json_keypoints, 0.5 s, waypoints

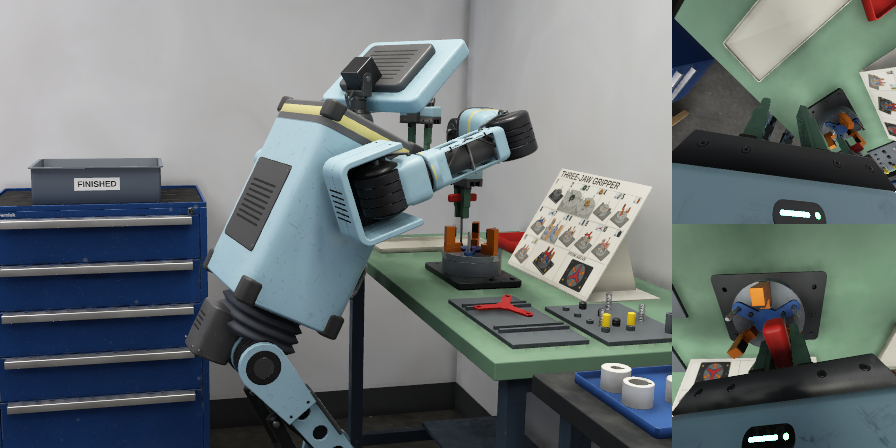R 438 78 164, 0 -1 -100, -6 100 -1, 17. L 455 359 307, 0 0 -100, 49 -87 0, 38. Base. Camera -628 -1768 487, 36 92 -17, 93 -36 1
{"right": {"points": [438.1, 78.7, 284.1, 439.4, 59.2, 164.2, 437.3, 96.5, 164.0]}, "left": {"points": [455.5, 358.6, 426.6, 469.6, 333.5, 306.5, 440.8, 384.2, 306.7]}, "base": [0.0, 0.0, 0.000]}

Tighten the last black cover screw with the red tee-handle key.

{"right": {"points": [439.5, 76.4, 338.2, 441.4, 63.2, 218.1, 437.0, 90.5, 218.2]}, "left": {"points": [455.5, 358.8, 426.4, 469.7, 333.7, 306.4, 440.9, 384.4, 306.5]}, "base": [-0.1, 0.1, 0.000]}
